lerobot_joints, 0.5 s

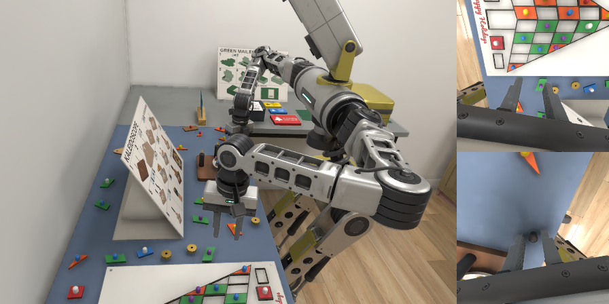R joints 90 76 -123 139 -116 69 -52, 254 -268 19, 0 0 -100, -87 -50 0, 28. L joints 106 77 -106 113 -87 88 -67, 380 354 152, 0 0 -100, 97 -22 0, 35. Torso joints 376. Base. Camera 489 899 675, -15 -86 -49, -99 12 9
{"right_j1.pos": 90.1, "right_j2.pos": 76.4, "right_j3.pos": -123.2, "right_j4.pos": 139.1, "right_j5.pos": -115.9, "right_j6.pos": 68.9, "right_j7.pos": -52.5, "right_grip.pos": 25, "left_j1.pos": 106.0, "left_j2.pos": 76.5, "left_j3.pos": -106.0, "left_j4.pos": 113.4, "left_j5.pos": -87.0, "left_j6.pos": 88.2, "left_j7.pos": -66.6, "left_grip.pos": 32, "t1.pos": 375.9, "forward.pos": 0.0, "left.pos": 0.0, "turn_left.pos": 0.0}

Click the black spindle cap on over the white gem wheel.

{"right_j1.pos": 89.2, "right_j2.pos": 76.0, "right_j3.pos": -123.5, "right_j4.pos": 138.6, "right_j5.pos": -116.9, "right_j6.pos": 68.1, "right_j7.pos": -52.1, "right_grip.pos": 7, "left_j1.pos": 106.0, "left_j2.pos": 76.5, "left_j3.pos": -106.0, "left_j4.pos": 113.4, "left_j5.pos": -87.0, "left_j6.pos": 88.2, "left_j7.pos": -66.6, "left_grip.pos": 32, "t1.pos": 375.9, "forward.pos": -0.1, "left.pos": 0.0, "turn_left.pos": 0.0}
